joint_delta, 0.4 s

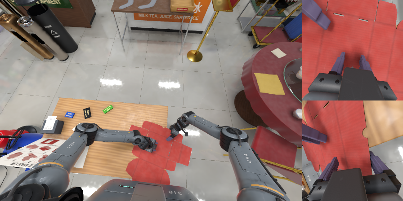R joints 43 25 -102 58 -51 15 48, 279 -146 806, -43 38 -82, 82 -22 -53, 94. L joints 33 20 -107 85 -25 -26 26, 174 -31 820, -11 -41 -91, -97 26 0, 47. Torso joints 661. Base. Head 6 69. Camera 216 6 1768, 36 4 -93, 10 -100 0

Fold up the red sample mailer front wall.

R507558503628532409538500 L498497499492504503497501 B500500500
